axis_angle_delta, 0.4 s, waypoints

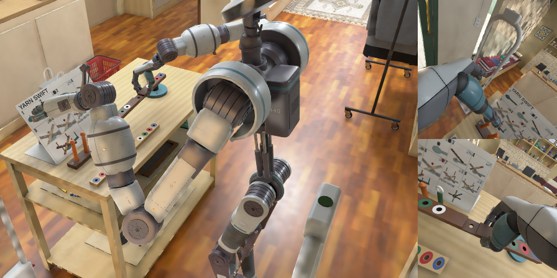R 675 -227 147, 0 11 -99, 100 7 1, 34, tips 22 30 153, 30 84 155, 6 85 154. L 620 341 384, 70 -44 -56, -48 -87 10, 119, tips 21 14 152, 30 -130 154, 6 -130 154. Base. Camera -439 1159 1182, 38 -70 -61, -88 -48 1

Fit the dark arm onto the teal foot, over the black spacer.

right position: 3.7 -16.2 3.4; rotation: 0.96 0.22 -0.15 1.4; gripper: 1.9; thumb: 0.3 3.1 -1.0; index: -0.1 -2.2 -0.7; middle: 0.1 -1.1 -0.4
left position: 0.0 0.0 -0.1; rotation: 0.25 0.93 0.28 0.2; thumb: 0.0 0.0 0.0; index: 0.0 0.0 0.0; middle: 0.0 0.0 0.0
base: 0.0 0.0 0.0
